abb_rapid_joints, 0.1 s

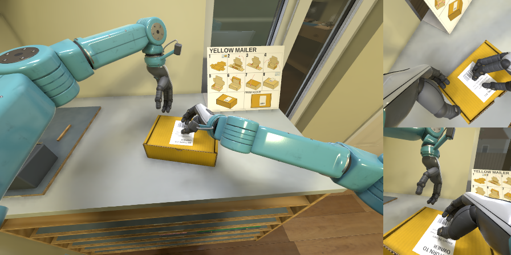R joints 83 17 -83 106 24 -54 105, 519 134 986, 9 68 -73, 96 13 24, 25, tips 12 24 125, 21 64 125, 4 64 126. L joints 109 29 -91 58 102 -102 35, 550 221 1023, -70 -9 -71, -71 -2 70, 58, tips 15 -10 124, 21 -84 125, 4 -83 125. Torso joints 254. Base. Head 14 43. Camera 170 21 1314, 71 18 -68, 25 -97 0
T_ROB_R: MoveAbsJ [83.2,16.5,-82.9,106.3,24.2,-53.9,104.8], vmax, fine, tool0;
T_ROB_R: g_MoveTo 25.3;
T_ROB_R: Set_thumb [12.2,24.1,125.2];
T_ROB_R: Set_index [21.0,64.2,125.5];
T_ROB_R: Set_middle [4.1,64.5,125.7];
T_ROB_L: MoveAbsJ [109.2,29.2,-91.1,58.3,102.0,-101.8,34.7], vmax, fine, tool0;
T_ROB_L: g_MoveTo 58.1;
T_ROB_L: Set_thumb [14.6,-10.3,123.9];
T_ROB_L: Set_index [21.3,-83.6,125.3];
T_ROB_L: Set_middle [4.0,-83.2,125.3];
Set_torso [254.4];
Set_base [0.0,0.0,0.0];
Set_head [14.4,42.9];

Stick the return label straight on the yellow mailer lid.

T_ROB_R: MoveAbsJ [82.6,16.0,-83.1,102.3,25.9,-50.4,103.4], vmax, fine, tool0;
T_ROB_R: g_MoveTo 23.5;
T_ROB_R: Set_thumb [14.8,27.2,124.8];
T_ROB_R: Set_index [21.0,65.8,125.5];
T_ROB_R: Set_middle [4.2,66.0,125.7];
T_ROB_L: MoveAbsJ [112.1,37.1,-91.6,66.6,103.8,-104.0,35.5], vmax, fine, tool0;
T_ROB_L: g_MoveTo 65.0;
T_ROB_L: Set_thumb [15.1,-7.4,123.9];
T_ROB_L: Set_index [21.3,-86.5,125.3];
T_ROB_L: Set_middle [4.1,-86.4,125.4];
Set_base [-0.2,0.0,0.0];
